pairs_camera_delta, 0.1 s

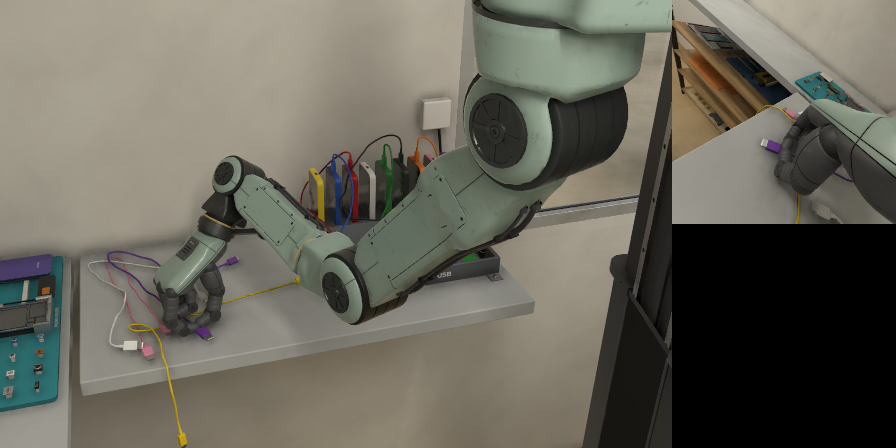R -233 179 1296, 7 92 38, -82 27 -50, 0, tips 23 49 128, 26 62 130, 8 53 79, -14 50 70. Camera 1612, -1 -88 -47

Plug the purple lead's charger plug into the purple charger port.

position x=+0 y=+2 z=+1 rotation rx=+0.0 ry=+0.1 rz=+0.0 thumb thumb_x=+5 thumb_y=+27 thumb_z=-20 index index_x=+6 index_y=-26 index_z=-22 middle middle_x=+0 middle_y=+1 middle_z=-3 ring ring_x=+0 ring_y=+1 ring_z=-3
